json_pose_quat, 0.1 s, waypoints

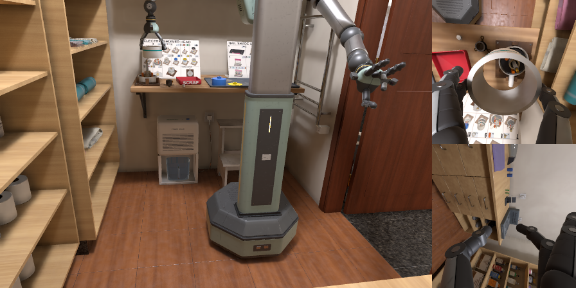R -695 -149 1045, -92 25 -30, -32 -6 95, 44, tips 0 -31 145, 23 102 129, 0 30 147, -23 102 129. L 478 595 1089, 0 -1 -100, 0 100 -1, 114, tips 0 67 146, 23 -78 145, 0 -65 147, -23 -83 143. Base. Camera -1508 470 1220, 92 -14 -37, -14 -99 4
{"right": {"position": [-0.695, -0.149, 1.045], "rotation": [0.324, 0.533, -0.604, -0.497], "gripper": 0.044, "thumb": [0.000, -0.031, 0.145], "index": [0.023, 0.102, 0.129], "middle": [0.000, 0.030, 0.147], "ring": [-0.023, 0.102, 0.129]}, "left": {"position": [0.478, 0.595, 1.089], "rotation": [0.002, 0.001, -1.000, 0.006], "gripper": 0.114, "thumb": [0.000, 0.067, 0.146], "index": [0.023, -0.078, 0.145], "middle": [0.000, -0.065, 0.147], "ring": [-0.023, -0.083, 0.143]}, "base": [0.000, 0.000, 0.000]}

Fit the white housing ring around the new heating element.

{"right": {"position": [-0.694, -0.150, 1.045], "rotation": [0.322, 0.535, -0.605, -0.493], "gripper": 0.045, "thumb": [0.000, -0.032, 0.145], "index": [0.023, 0.102, 0.130], "middle": [0.000, 0.030, 0.146], "ring": [-0.023, 0.102, 0.130]}, "left": {"position": [0.477, 0.629, 1.045], "rotation": [0.004, -0.001, -1.000, 0.001], "gripper": 0.100, "thumb": [0.000, 0.056, 0.148], "middle": [0.000, -0.046, 0.149], "ring": [-0.023, -0.082, 0.144]}, "base": [0.000, -0.001, 0.001]}
